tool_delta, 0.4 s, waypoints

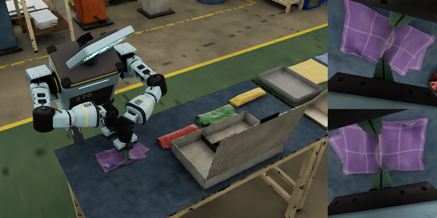R -262 1234 1318, 6 100 -6, -76 1 -65, 2. L -202 1233 1237, -5 100 7, 77 0 64, 2. Base. Camera 1272, -1 61 80, 100 1 0

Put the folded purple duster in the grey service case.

R498500521500500500498 L498500524500500500498 B500500500
